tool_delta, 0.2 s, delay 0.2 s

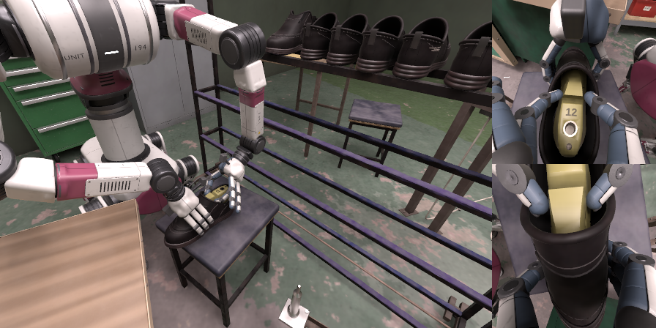R -173 603 532, 22 95 23, 70 1 -72, 82, tips 0 -49 145, 23 48 147, 0 51 147, -23 52 147. L -119 555 585, -59 54 -60, -71 0 71, 33, tips 0 26 144, 23 -103 129, 0 -25 146, -23 -102 129. Camera 1120, -1 59 81, 100 1 0

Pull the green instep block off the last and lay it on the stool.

R504500497500500500485t500541491i500479499m500478499r500479500 L502501503500500500482t500489497i500506505m500517495r500506505
